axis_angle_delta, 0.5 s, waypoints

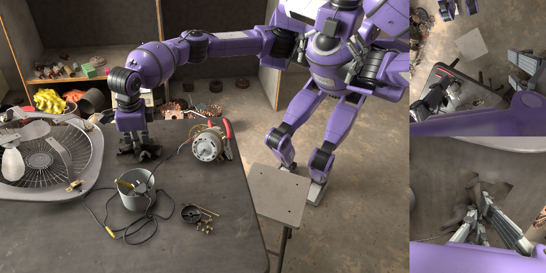R 832 -310 739, 0 0 -100, -72 -70 0, 3. L 479 92 1006, 0 0 -100, 0 100 0, 128. Camera 1259 302 1433, -58 -46 -67, -62 78 0

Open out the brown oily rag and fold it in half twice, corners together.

right position: 0.3 0.2 -0.3; rotation: -0.38 -0.65 0.66 0.3; gripper: 0.6
left position: 0.0 0.0 0.0
